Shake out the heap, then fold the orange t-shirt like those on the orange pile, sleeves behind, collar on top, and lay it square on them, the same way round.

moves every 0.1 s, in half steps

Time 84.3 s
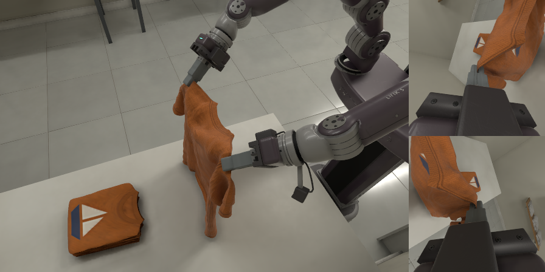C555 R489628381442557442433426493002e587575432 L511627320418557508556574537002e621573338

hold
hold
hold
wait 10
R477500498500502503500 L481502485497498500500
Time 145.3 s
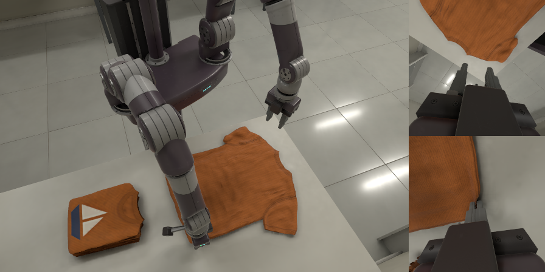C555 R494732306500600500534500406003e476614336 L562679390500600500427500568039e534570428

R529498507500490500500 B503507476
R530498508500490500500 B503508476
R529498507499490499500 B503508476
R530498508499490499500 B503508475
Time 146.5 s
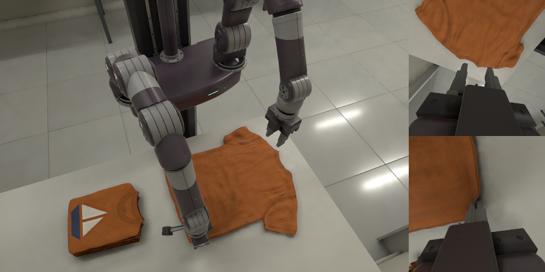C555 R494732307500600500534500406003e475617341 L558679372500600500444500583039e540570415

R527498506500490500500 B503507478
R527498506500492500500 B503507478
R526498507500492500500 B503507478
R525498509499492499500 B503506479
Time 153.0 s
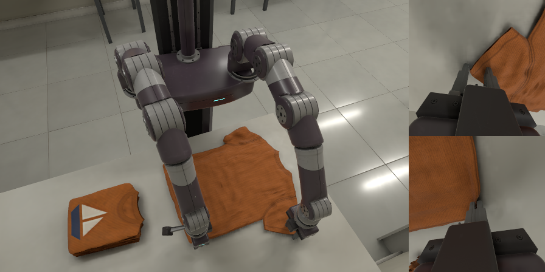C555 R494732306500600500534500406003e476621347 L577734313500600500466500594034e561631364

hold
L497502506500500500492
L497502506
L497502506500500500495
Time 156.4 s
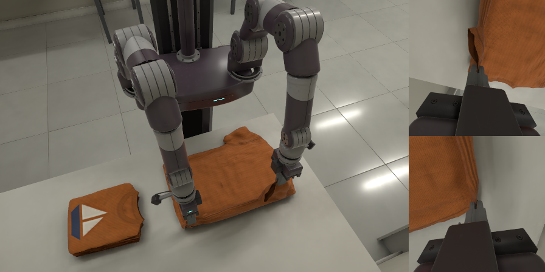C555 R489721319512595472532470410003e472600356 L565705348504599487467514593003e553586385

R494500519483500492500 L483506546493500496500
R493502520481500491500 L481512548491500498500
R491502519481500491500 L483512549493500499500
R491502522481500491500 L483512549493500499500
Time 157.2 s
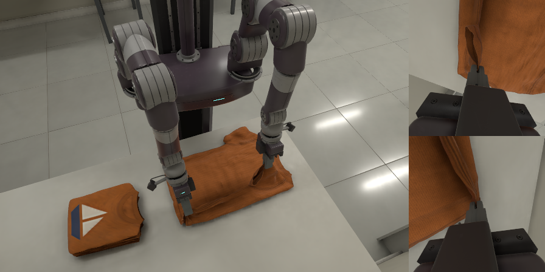C555 R487723326522585452528447420003e472605358 L558712366508596475467526591003e551587390

R494506513488500495500 L488528535489500498500e505530486
R495508514488500495500 L488530535489500498500
R495510514491500495500 L488530532490500496500
R494512513493500496500 L489536530491500498500
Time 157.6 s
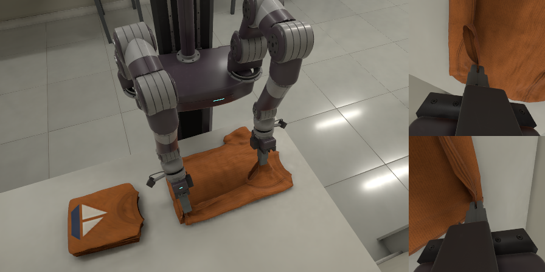C555 R485725329526579445525439425003e472610358 L555720373510594466468535588003e551595387

R496512510 L491540525491500498500
R496514510 L491544522491500498500
R496514510 L491542522493500499500
L495522514496500499500
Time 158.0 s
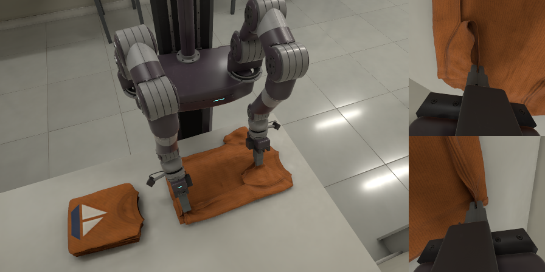C555 R485728331526579444525438425003e472614358 L554729378511592461468540586003e552608384

hold
hold
R499500501 L499500501
hold
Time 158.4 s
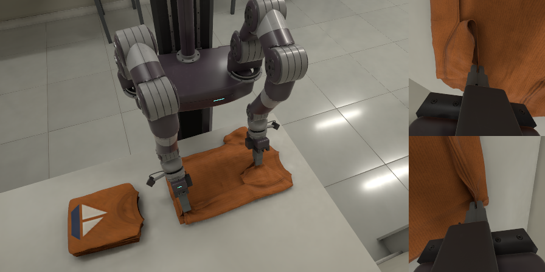C555 R485728331526579444525438425003e472614358 L553729378511591461469540586003e552609384

hold
R500498503500500500510 L499496501499500501506
R499496504501500499515 L499496501499500501515
hold
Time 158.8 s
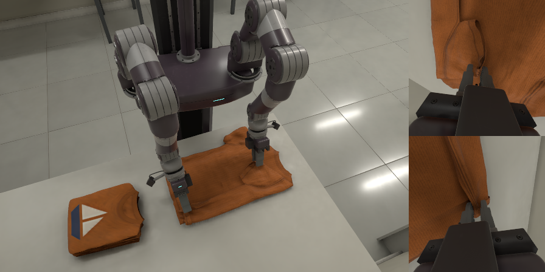C555 R485728331526579444525439425018e472614358 L553729378510591461468541586018e552609384

R496498507501500501504 L496498504501500499504
R490494526504500501500 L491492522511500502500
R484486542509500502504 L486482536520500507504
R485472540517500508500 L489470530525500509500
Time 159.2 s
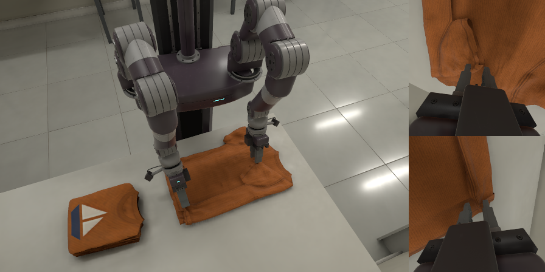C555 R482726337525582449526443422026e472611359 L552726383508595470467531589026e552605384

R490460532528500514504 L494458519526500507504
R491454525533500517500 L495452512529500507500
R491454525535500515503 L498452509526500507503
R488456522533500514500 L509454502520500505500
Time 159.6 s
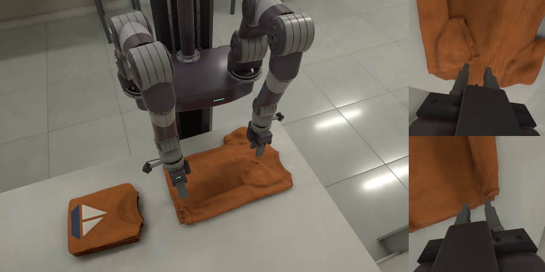C555 R481717342515594470531467411033e470594363 L551716385503599489466512593033e550591388

R487460518529500513504 L520458499513500504503
R488460516529500513500 L525460496510500504500
R487460515528500514503 L527462494509500502504
R485462514525500514500 L524466494507500501500
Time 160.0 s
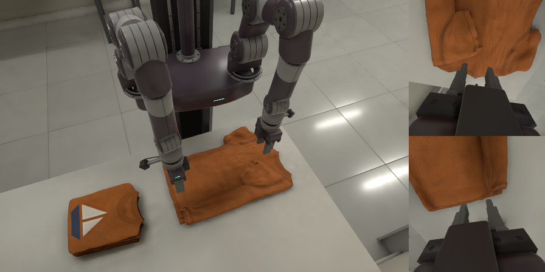C555 R478708346505599490533489406040e468584367 L557708384501600496466504594040e553582393

R489466515525498511500 L521468495507500501500
R491468516519500506500 L518466498507500501500
R488464516509500502500 L517462499
R487460518 L516460501
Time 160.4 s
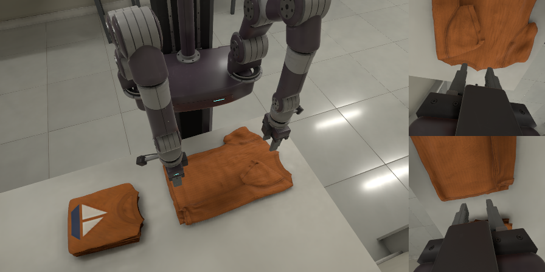C555 R475701349501600500534500406040e466578370 L561701383500600500466500594040e555575395

R488460519 L516462503
R490464518 L512466505
R491468513 L510468501
R489470512 L511470499
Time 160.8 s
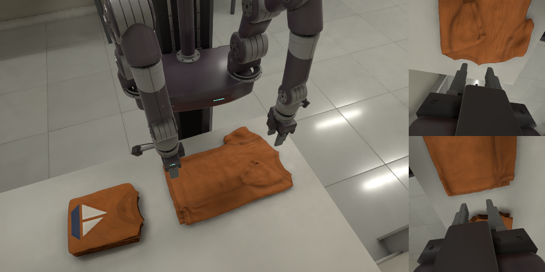C555 R473693352501600500534500406040e462572376 L564693383500600500466500594040e554570402

R488464516 L513464501
R486450522 L517452505
R486454522 L517452505
R492476515 L507474504
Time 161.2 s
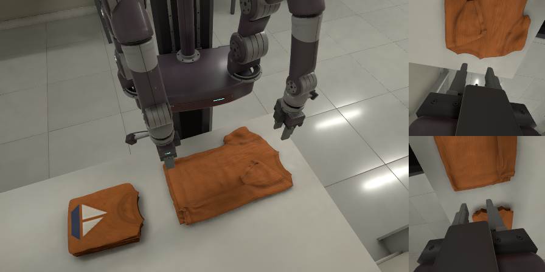C555 R471684356501600500534499406040e458565385 L567684384500600499466501594040e553564409

R499494504501500501500
hold
R499500499
hold
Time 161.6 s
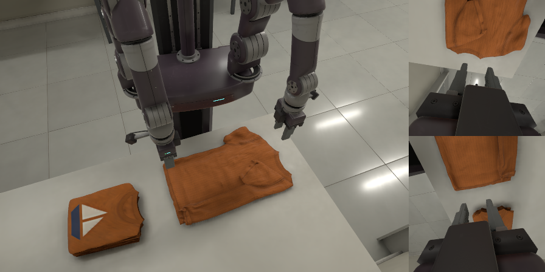C555 R471684356500600501534500406040e458565386 L567684383500600500466500594040e552564410

hold
R497498503
hold
hold
hold
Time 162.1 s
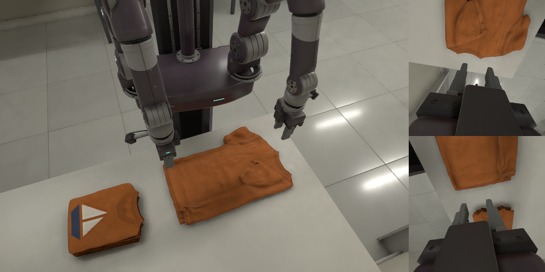C555 R470684356500600501534500406040e458565386 L567684383500600500466500594040e552564410

R497500503 B491498506
B477496516
B463493525
B458492529
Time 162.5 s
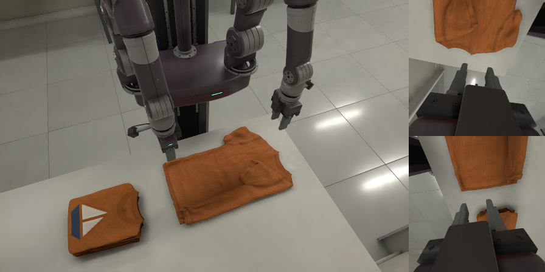C555 R471684366500600501539501408040e456565393 L566684398500600500461500592040e550563421

B461492527
B473495518
hold
hold
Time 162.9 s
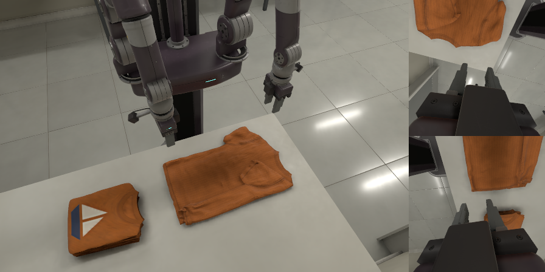C555 R469684376500600500543500410040e455565402 L563684413500600499457501590040e546564436

L506504487
hold
R496494510
hold
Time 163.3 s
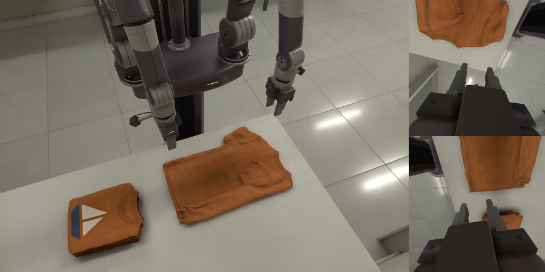C555 R470684374500600500543500410040e455565402 L564684410500600500457500590040e547564435

hold
hold
hold
hold
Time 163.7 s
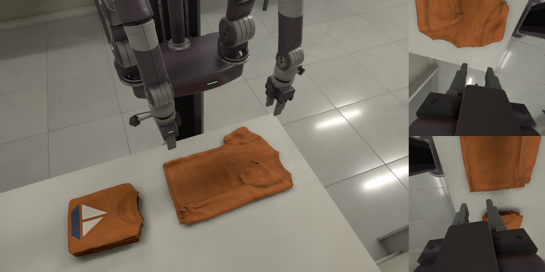C555 R470684373500600501543501410040e455565402 L564684410500600500457500590040e547564435

R493528507500502500500 L481528512500502500500
R489556512500504500500 L463556523500504500500
R488566511500506500500 L459566525500506500500
R488568511499506499497 L459566525
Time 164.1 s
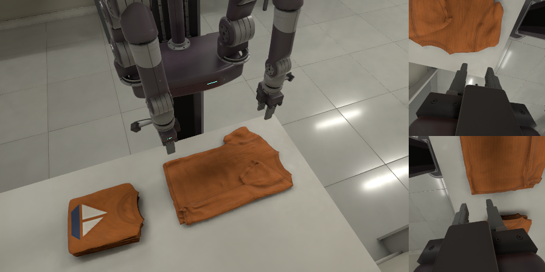C555 R468696376500600501540501408039e458571395 L557696414500600500460500592040e549569428

R489566509497504500500 L459566525500504500500
R488564511497504500500 L458566526500506500500
R488564513499506499500 L458564526499506499500
R488566513500506500500 L458564526497504500497
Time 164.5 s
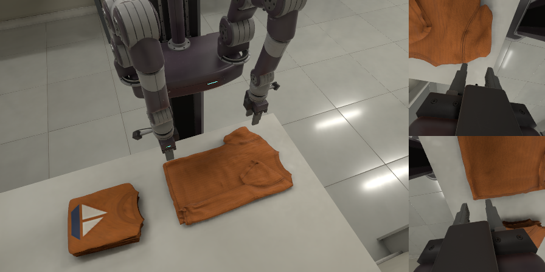C555 R466711378500600500536501407037e462582385 L548711420501600500464500593040e550582416

R488566513500504500500 L459564525499504501500
R489564512499504499500 L463564523500504500500
R493558507 L477558517
R497550503 L492548506
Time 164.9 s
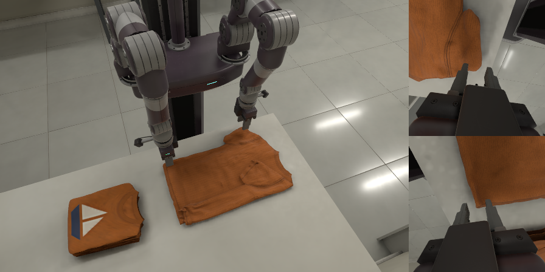C555 R464725379500600500534500406037e465596377 L542725423501600500465500594037e548599406

R499546501e514550472 L497546503
R499542501 L499542501
R499526501 L500526503
L500506500
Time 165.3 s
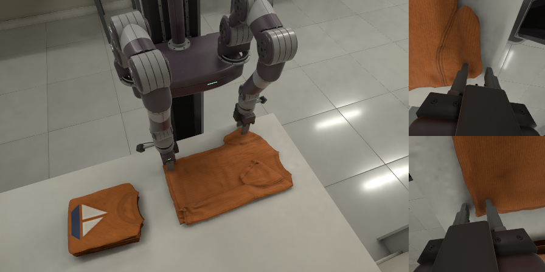C555 R464733379500600500534500406037e467606372 L542733424500600500466500594037e549609402

hold
hold
hold
hold
R503498500 L501500501
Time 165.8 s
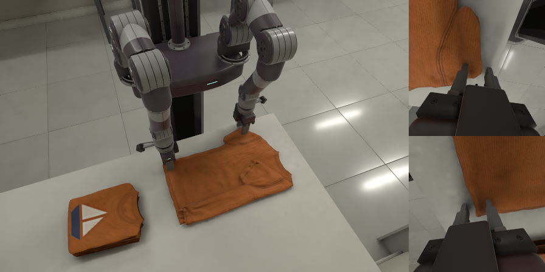C555 R464733380500600500534500406037e467606372 L542732423500600500466500594037e549609402

R503498500 L501500501
hold
hold
R499500501
L500500500
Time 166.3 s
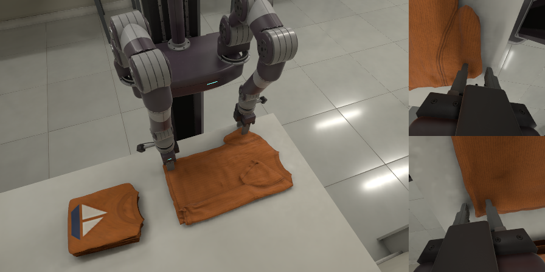C555 R465733379500600500534500406037e468606372 L542733423500600500466500594037e549609402

R499502501 L500502500
L499502501
R499502501
R500502500 L499500501
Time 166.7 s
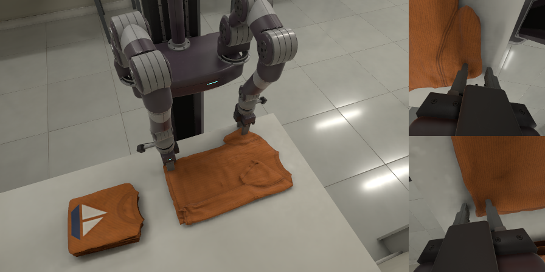C555 R464733379500600500534500406037e467606372 L542733423500600500466500594037e549609402

R500502500 L499502501
hold
R499502501500500500494 L499500501500502500495
R500502500 L500500500
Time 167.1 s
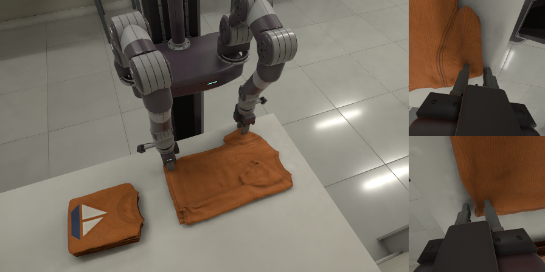C555 R465734379500600500534500406031e468607372 L542733423501600500466500594032e549610402

R500500500500500500494 L500502500501500501495
R500502500 L501502499
R500502500501500501495 L501500499500500500490
R501500499 L500500497500500500490
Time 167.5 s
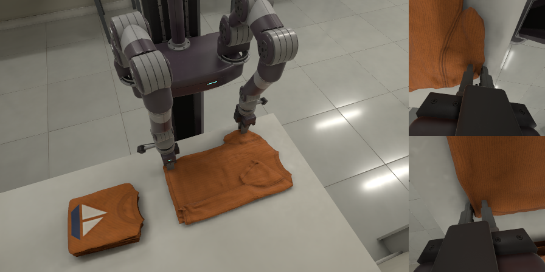C555 R465733379500600500534500406021e468607372 L542733423500600500466500594018e550609402

R501502499500500500492 L500502497500500500497
R500502497
R499502499500500500497 L501500499500500500494
R501502499
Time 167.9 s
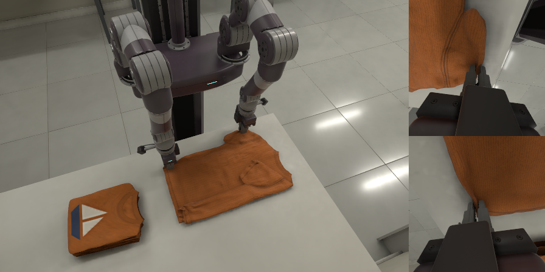C555 R465734378500600500534500406010e468607372 L542733422500600500466500594009e550609402

R501500499500500500495 L500502497500500500495
R501502496500500500495 L501502496500500500495
R501502496 L503502494
hold
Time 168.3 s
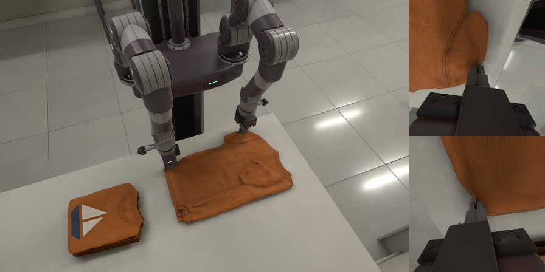C555 R466733377500600500534500406003e468606372 L543733421500600500466500594004e550609402

hold
L500500500499500499490
hold
L500502500500500500500
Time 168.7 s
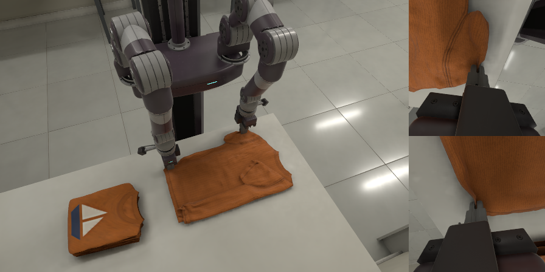C555 R466733377500600500534500406003e468606372 L543733421500600500466500594004e550609402

hold
hold
R498492496 L502480491
R500484492500502500500 L506462481
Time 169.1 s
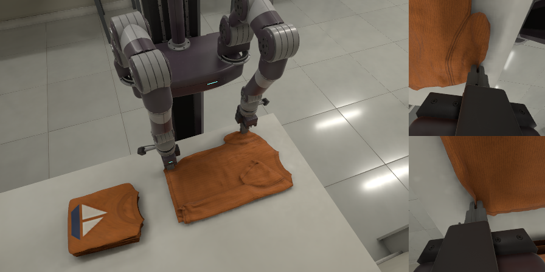C555 R466733376500600500534500406003e467606372 L543731420500600500466500594004e550607403

R501482490501502501500 L506460478503500500500
R502482491504500501500 L507464477504500501500
R504484490506500503500 L510468474
R505486488506500503500 L511470472501500501500
